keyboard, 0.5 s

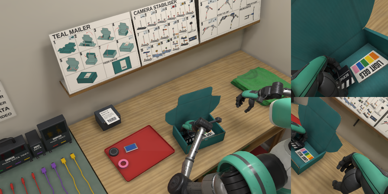R 503 1002 1035, -12 99 1, -63 -9 77, 33, tips 15 23 125, 21 71 126, 4 71 125, -13 72 122, -27 74 109. L 234 1143 968, 0 100 0, 39 0 -92, 54, tips 14 -11 124, 21 -79 125, 4 -80 126, -12 -77 122, -27 -91 109. Base. Camera 2019, -1 66 75, 100 2 0

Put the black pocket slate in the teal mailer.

L> f1 x15 thumb 1 0 0 ring 0 1 -1
